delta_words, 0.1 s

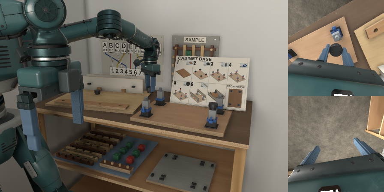R -160 189 424, 0 100 0, 36 0 93, 110. L 29 306 1165, -1 100 -1, -47 0 88, 39. Base. Camera 462, 0 29 96, 100 0 0

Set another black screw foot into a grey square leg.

R right 0 L left 3 down 1 near 1 tipaway 0 close 9 B500500500
